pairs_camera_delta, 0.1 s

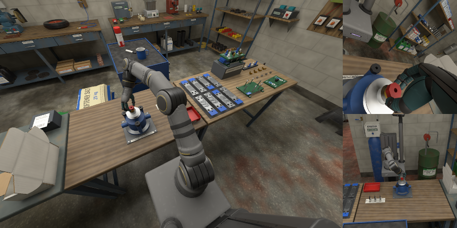R -227 -38 639, 0 63 78, -40 72 -57, 28, tips 16 18 104, 20 58 105, 5 58 104. Base. Camera 660, 0 -63 -78

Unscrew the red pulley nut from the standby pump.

position x=+0 y=+0 z=+0 rotation rx=+0.0 ry=+18.6 rz=+22.9 grip=+11 thumb thumb_x=-2 thumb_y=-4 thumb_z=+0 index index_x=-1 index_y=+8 index_z=+0 middle middle_x=+0 middle_y=+6 middle_z=+1 | base forward=+0 left=+0 turn_left=+0.0
